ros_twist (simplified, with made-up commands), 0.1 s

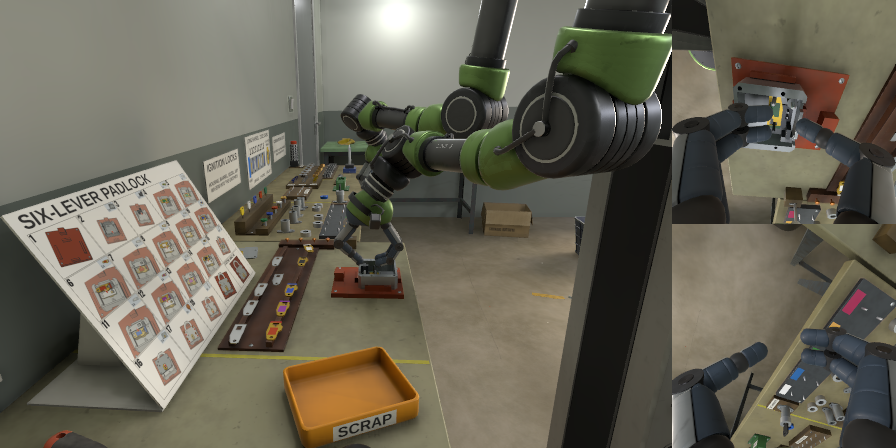R 296 -542 107, 0 0 -100, 85 53 0, 32, tips 0 -25 130, 12 24 131, -12 24 131. L 328 -143 49, 0 0 -100, 100 4 0, 23, tips 0 20 129, 12 -19 130, -12 -19 130. Base. Camera 330 602 372, 8 -95 -30, -100 -8 -2

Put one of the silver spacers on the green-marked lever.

right_twist: {linear: {x: 0.000, y: 0.000, z: 0.000}, angular: {x: 0.00, y: 0.00, z: 0.00}}
right_gripper: {position: 0.033}
right_thumb: {thumb_x: 0.000, thumb_y: 0.000, thumb_z: 0.000}
right_index: {index_x: 0.000, index_y: 0.000, index_z: 0.000}
right_middle: {middle_x: 0.000, middle_y: 0.000, middle_z: 0.000}
left_twist: {linear: {x: 0.166, y: 0.150, z: 0.002}, angular: {x: -0.01, y: -0.06, z: 0.00}}
left_gripper: {position: 0.023}
left_thumb: {thumb_x: 0.000, thumb_y: 0.000, thumb_z: 0.000}
left_index: {index_x: 0.000, index_y: 0.000, index_z: 0.000}
left_middle: {middle_x: 0.000, middle_y: 0.000, middle_z: 0.000}
cmd_vel: {linear: {x: 0.000, y: 0.000}, angular: {z: 0.00}}
